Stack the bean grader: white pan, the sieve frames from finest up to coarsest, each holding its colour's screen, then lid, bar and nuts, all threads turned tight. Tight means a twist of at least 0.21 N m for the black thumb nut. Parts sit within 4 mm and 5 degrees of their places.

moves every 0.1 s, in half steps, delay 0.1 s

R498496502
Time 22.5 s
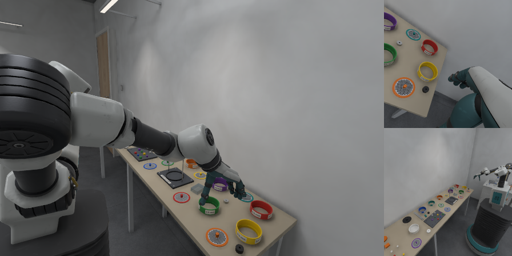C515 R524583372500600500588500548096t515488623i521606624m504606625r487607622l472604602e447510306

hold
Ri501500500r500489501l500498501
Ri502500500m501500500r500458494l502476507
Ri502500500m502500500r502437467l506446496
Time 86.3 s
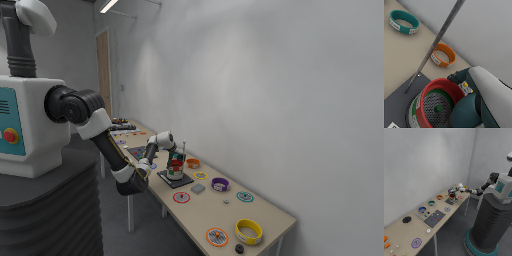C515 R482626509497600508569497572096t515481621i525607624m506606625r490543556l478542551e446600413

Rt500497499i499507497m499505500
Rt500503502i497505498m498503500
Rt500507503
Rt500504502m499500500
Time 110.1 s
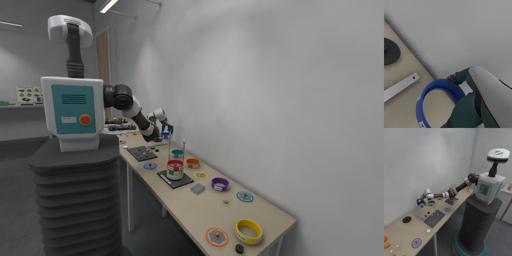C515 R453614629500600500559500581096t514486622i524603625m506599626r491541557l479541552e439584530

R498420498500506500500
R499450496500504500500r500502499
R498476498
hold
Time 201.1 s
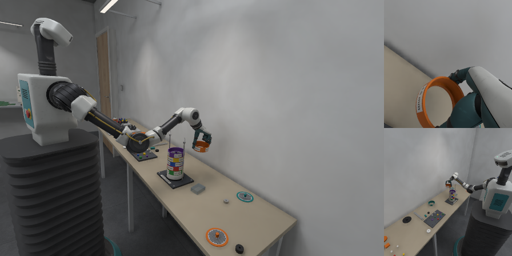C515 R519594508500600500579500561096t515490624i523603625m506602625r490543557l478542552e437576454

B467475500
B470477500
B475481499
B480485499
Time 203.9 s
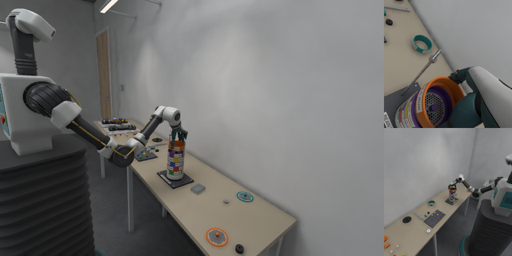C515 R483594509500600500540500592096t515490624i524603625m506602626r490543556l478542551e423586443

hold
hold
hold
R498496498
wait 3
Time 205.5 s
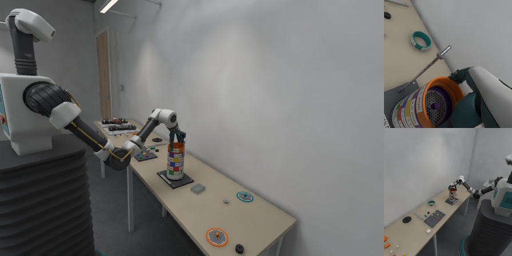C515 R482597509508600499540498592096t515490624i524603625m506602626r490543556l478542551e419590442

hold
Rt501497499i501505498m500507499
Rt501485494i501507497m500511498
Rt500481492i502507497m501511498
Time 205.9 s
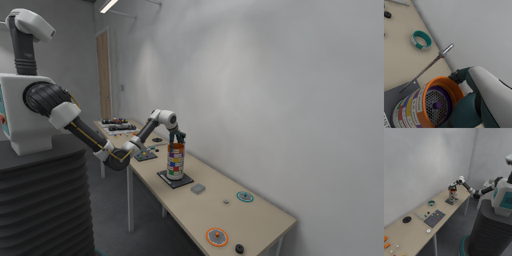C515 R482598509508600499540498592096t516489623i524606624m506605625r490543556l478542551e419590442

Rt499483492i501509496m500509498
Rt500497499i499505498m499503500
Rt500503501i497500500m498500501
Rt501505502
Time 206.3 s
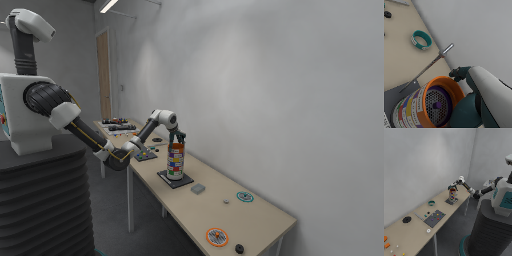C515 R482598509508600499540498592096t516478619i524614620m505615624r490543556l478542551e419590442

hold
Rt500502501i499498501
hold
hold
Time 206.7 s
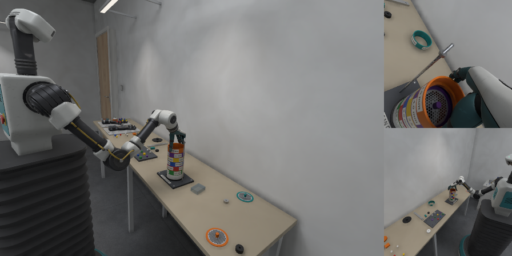C515 R482598509508600499540498592096t517481620i522611622m504614625r490543556l478542551e419590442

R498482500i500501500
R498468500i500501500
R498454500i500502499
R496452499i500502499
R496464499
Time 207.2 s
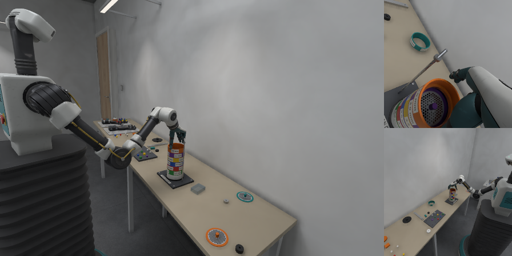C515 R482593509508600499540498592096t516481620i522612622m504614625r490544556l478542551e420588444

hold
hold
hold
R513482492500506500500t499518504i502476505m502481501r500497510l500497509
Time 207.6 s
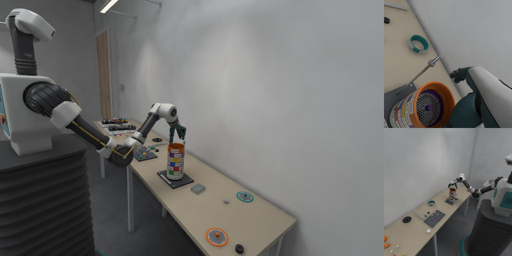C515 R482589508508600499540498592096t516481620i522614621m504614625r490544556l478542551e422587445

R529466480500512500500
R546460460502522500500t499517503i501480503
R555466441502528500500t500511501i500487500m500489500
R559480426502534500500i500488500m500489500
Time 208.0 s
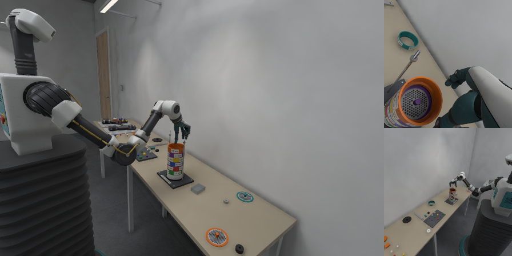C515 R491583501507600499552498585075t515501626i524588626m506593626r490540566l478539560e428583440

R557498413504536501500i500489500m500488500
R552518407504536501500t499502498i500488500m500488500
R546528406502536500500t499508500i500488500m500488500
R542538407502536502500t500511500i500494500m500487500
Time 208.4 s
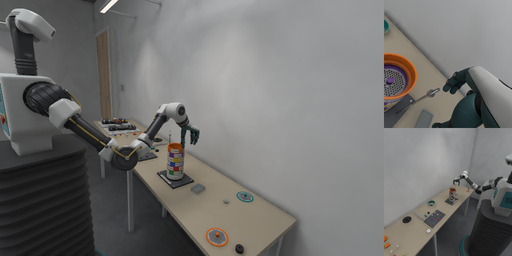C515 R501585485506600499570496571057t515505625i524574626m506580626r490541566l478539560e433582425

R539542411502534500500t500511500i500496500m500494500
R538546408502534500500t500510500m500495500
R536548408502534500500t500511500
R533550410502534502500t500503499i500497499m500496499l501500499
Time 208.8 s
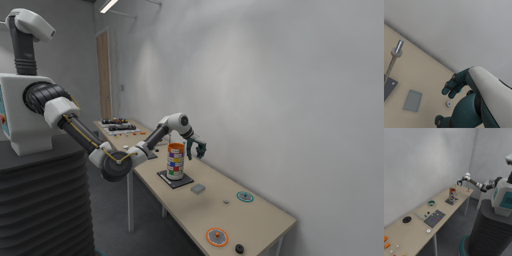C515 R511596463504600500587496549034t515520625i524569626m506569626r490541566l478539560e434577398

R535552410500534502500t501510498i499494499m500493498r500500498l501500498
R535550412500532500500t500504499i500499500m500498499r500499500l501500500
R535552410500534500500t501511498i499497499m500497499r500500498l500500499
R535550410502534500500t499499501i500504501m500504501r500500501l500500501
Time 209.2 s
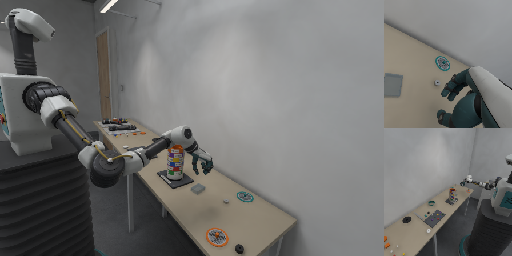C515 R518606447503600499596497529024t516527623i523565625m506565624r490540565l479539559e433573388

R535550410502532500500
R534548408500532500500
R532546408500532502500
R532544408500532502500t500499500
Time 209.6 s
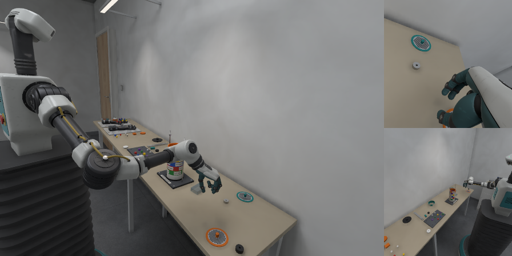C515 R525617428502600500600498506028t515526624i523568626m506568625r490540566l479539560e432569380

R530546407500530502500
R527550409500528500500
R525552415500528500500
R517548438500520500500
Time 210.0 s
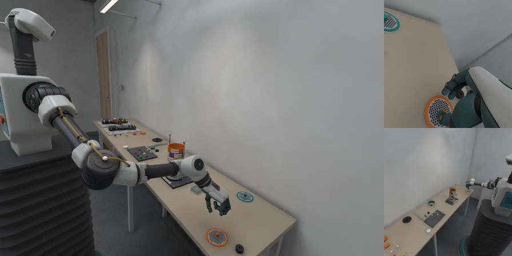C515 R532629406500600500598500482028t515525624i523568626m506568625r490540566l479539560e432570382

R509540465500512502500
R502524486
R498506498498502500500
hold
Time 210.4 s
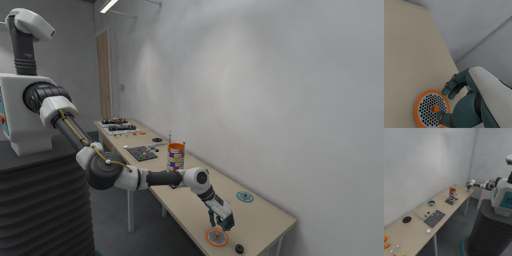C515 R534635401499600500597501477028t515525624i523568626m506568625r490540566l479539560e432573386

hold
R496496501
R496502501
R492514499
R492526499
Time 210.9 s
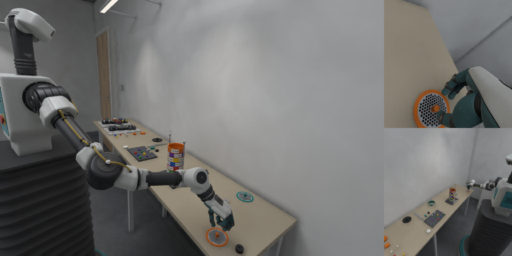C515 R534636401500600500597500477028t515525624i523568626m506568625r490540566l479539560e432574386

R494536497
R498536502
R498528502
R498514502
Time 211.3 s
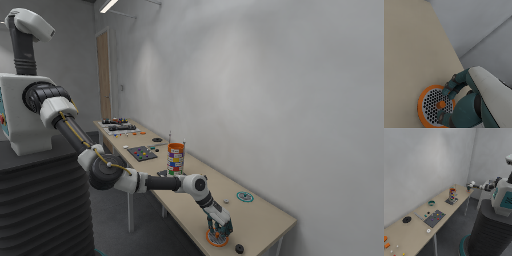C515 R533643400499600500597501477028t515525624i523568626m506568625r490540566l479539560e431577391

hold
R496496501
hold
R496496501
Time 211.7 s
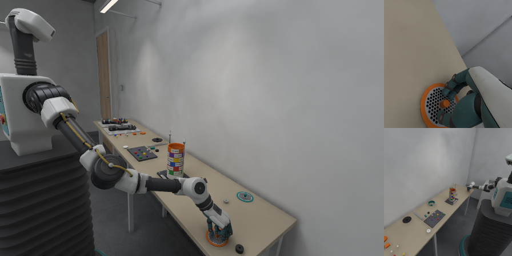C515 R533645401500600500597500477028t515525624i523568626m506568625r490540566l479539560e431578393

Rt500505500i500494500m500495500
hold
Rt500505500i500493500m500495500
Rt500504500i500493499m500495500
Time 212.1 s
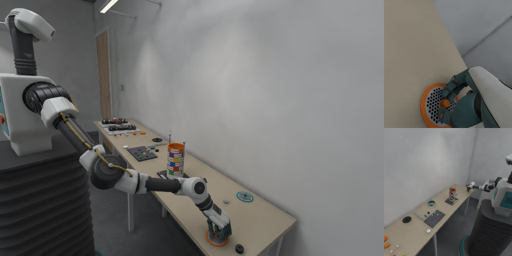C515 R533645401500600500597500477020t515529624i523563626m506564625r490540566l479539560e431578393

Rt500504500i500493499m500495500
Rt500504500i500494500m500495500
Rt500504500i500496500m500495500
Rt500499500i500501500m500495500
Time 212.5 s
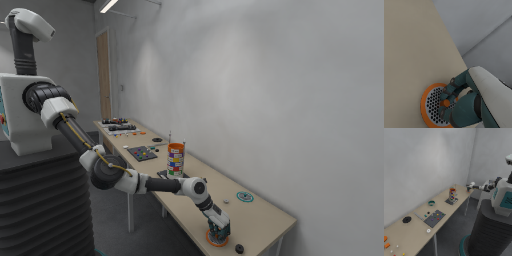C515 R533645401500600500597500477009t515533625i524556626m506558626r490540566l479539560e431578393

Rt500499500m500495500
Rt501506499i500496499m500499499
Rt501512497i499493499m500498498r500500497l500500498
Rt501509498i499495499m500500499
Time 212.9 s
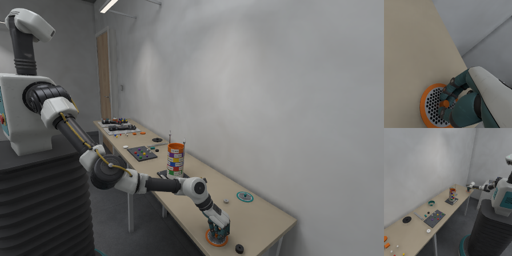C515 R533645401500600500597500477008t515533625i524556625m506556626r490540566l479539560e431578393

Rm500497499r500500497l501500497
R498494500t501508497i499495498m500496498r500500497l501501497
R498490500t501509497
R498470500r500500497l500500498
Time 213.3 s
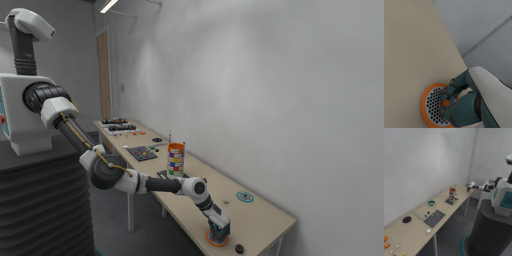C515 R533645401500600500597500477007t515534624i524555626m506556625r490540562l479539556e431578393

R496448501r500500497l500500498
R493436505500498500500l500500498
R490436515500496500500r500501497l500501498
R476442541500490500500
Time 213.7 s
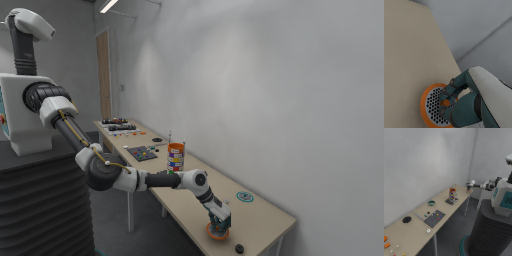C515 R533636401500600500597500477006t515535624i524555626m507556625r491540559l479540553e431574386

R462448569500484500500
R451454586500478500500t501510497r499501499l500501499
R446454595500474500500t501511497i499494498m499496498
R443456597500472500500t501512496m499495497r499501499l500501499
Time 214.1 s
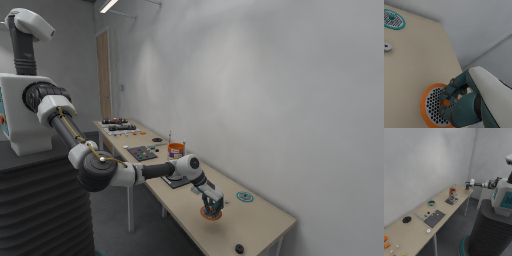C515 R525626416501600500599499490006t515535624i524555626m506556625r490542557l478541552e430569378

R444458595502472502500i498493497r500502499
R442456593502470502500m500495498
R440452592502468500500
R437448588500466500500
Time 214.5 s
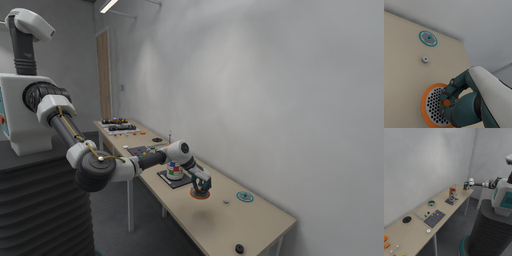C515 R514617435500600500599500510005t515535624i524555625m506556625r490543556l478542551e430568376

R435446586500464502500
R434446581500464502500
R432446579500464500500
R430446579502462500500
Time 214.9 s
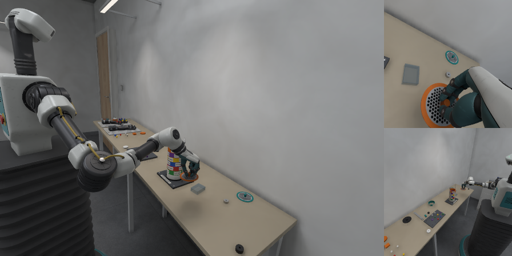C515 R499605454500600500592500538005t515535624i524555625m506556625r490543556l478542551e430571379

R428448578502462500500
R426448576500462500500
R426450578500462502500
R434452579500462502500
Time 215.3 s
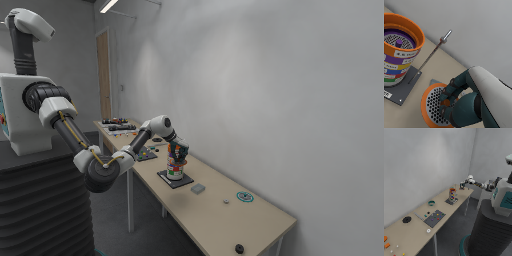C515 R486596468501600500581499559005t515535624i524555625m506556625r490543556l478542551e429577386

R440454582500460500500
R454460582500462500500
R468466578500462500500
R486472579500462500500
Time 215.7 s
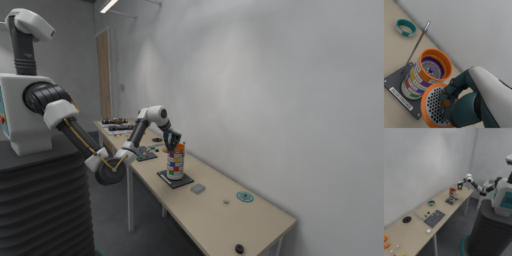C515 R475588485500600500561500579005t515535624i524555625m506556625r490543556l478542551e426588410

R503476579500460500500
R519484580500460500500
R531492575500462500500
R533502563502470500500
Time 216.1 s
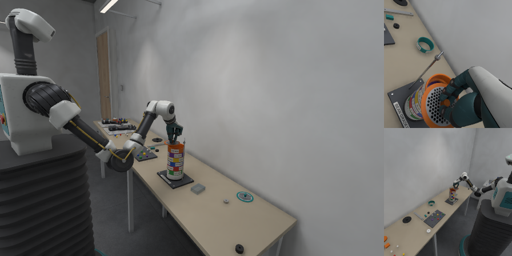C515 R478584503499600500533500594005t515535624i524555625m506556625r490543556l478542551e427585438

R528510546502478498500
R515520522500488498500
R503524507
R496516497
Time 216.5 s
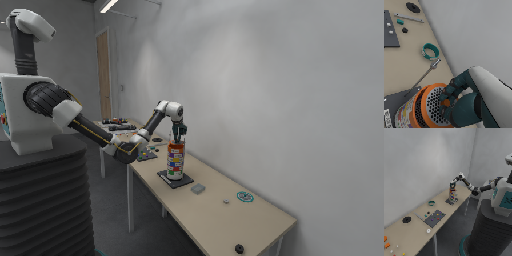C515 R482588509500600500523500597005t515535624i524555625m506556625r490543556l478542551e428582443

hold
R498498500
hold
hold
